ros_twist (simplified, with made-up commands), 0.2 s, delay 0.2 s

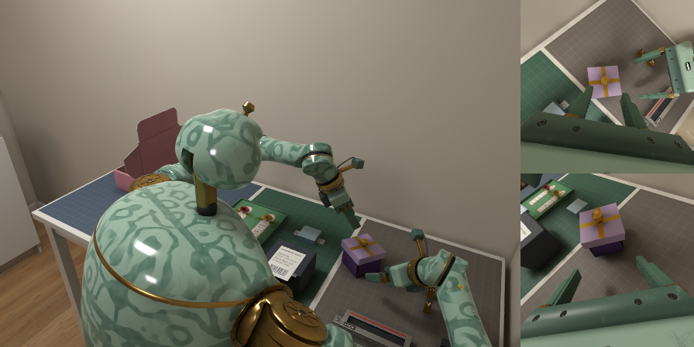R 550 -130 76, 20 71 -68, 96 -28 -1, 100. L 543 -1 179, 43 -31 -85, -57 -82 2, 50. Base. Camera -163 -506 779, 53 69 -49, 80 -61 1

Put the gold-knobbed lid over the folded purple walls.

finished: true
